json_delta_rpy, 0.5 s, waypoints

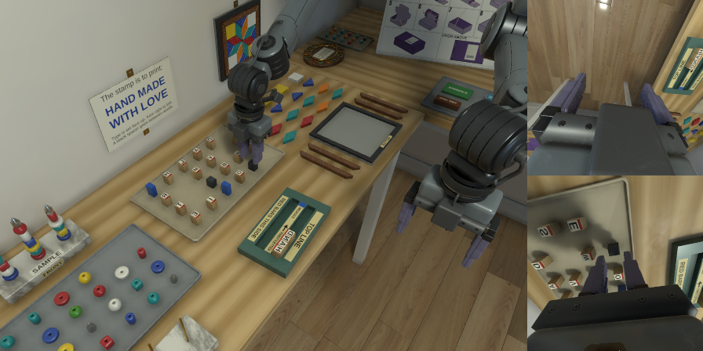R 218 -221 60, 0 0 -100, -3 100 0, 30. L 330 240 216, 0 0 -100, 0 -100 0, 94. Base. Camera 778 247 725, -56 -43 -71, -60 80 -1

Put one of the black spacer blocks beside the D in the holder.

{"right": {"position": {"x": 0.0, "y": 0.0, "z": -28.0}, "rotation": {"roll": 0.0, "pitch": 0.1, "yaw": 0.4}}, "left": {"position": {"x": 0.1, "y": -0.6, "z": 0.6}}, "base": {"forward": -0.6, "left": -0.2, "turn_left": 0.0}}
